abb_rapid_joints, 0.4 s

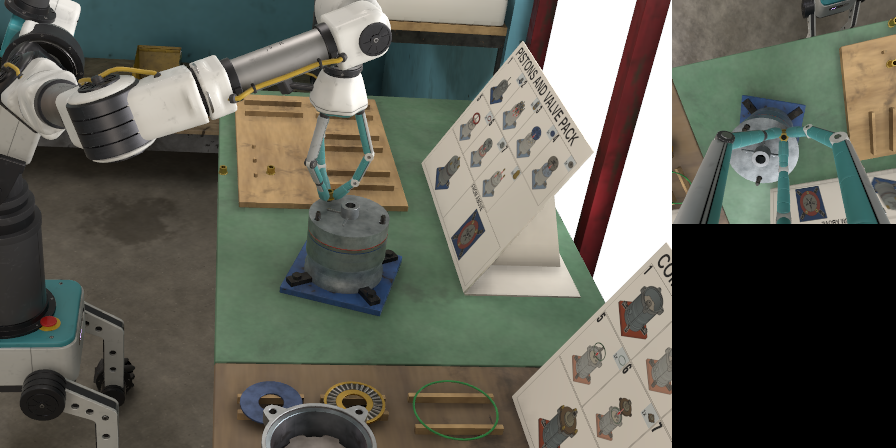R joints 155 65 -117 81 -75 108 147, 586 -428 131, 0 0 -100, 69 73 0, 8, tips 0 -10 199, 9 5 199, -10 5 199. Torso joints 121. Base. Camera 353 -1747 908, 16 83 -53, 99 -13 9
MoveAbsJ [155.0,64.6,-116.6,80.6,-74.7,107.7,147.4], vmax, fine, tool0;
g_MoveTo 8.1;
Set_thumb [0.0,-10.3,199.0];
Set_index [9.0,4.9,198.9];
Set_middle [-9.8,4.9,198.8];
Set_torso [120.9];
Set_base [0.0,0.0,0.0];

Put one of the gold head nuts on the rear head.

MoveAbsJ [153.5,64.8,-114.3,80.2,-75.4,108.5,112.8], vmax, fine, tool0;
g_MoveTo 11.5;
Set_thumb [0.0,-12.6,199.1];
Set_index [10.2,5.4,198.9];
Set_middle [-10.9,5.5,198.9];
Set_base [0.1,-0.2,0.0];
